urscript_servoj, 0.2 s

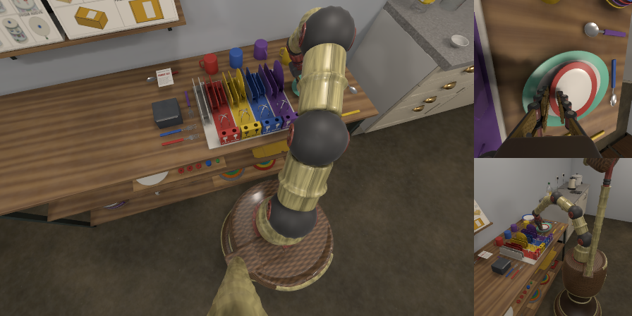R joints 34 33 29 71 -34 41 1, 571 -490 43, -7 -40 -91, -15 -90 41, 17. Torso joints 129. Base. Camera 31 161 837, 36 -17 -92, -44 -90 0
servoj([0.5953, 0.5838, 0.5095, 1.2316, -0.5995, 0.7220, 0.0099])
rq_move(223)
set_torso([0.129])
set_base([0.000, 0.000, 0.0000])

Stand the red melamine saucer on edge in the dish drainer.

rq_move(255)
